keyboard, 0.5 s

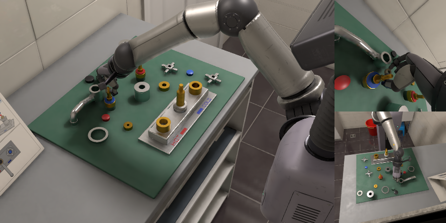R -161 783 859, 0 100 0, -65 0 76, 7, tips 14 25 90, 15 52 91, 6 37 56, -8 34 50. Camera 815, 1 71 70, 100 -1 0

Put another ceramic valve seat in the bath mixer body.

> r15 x7
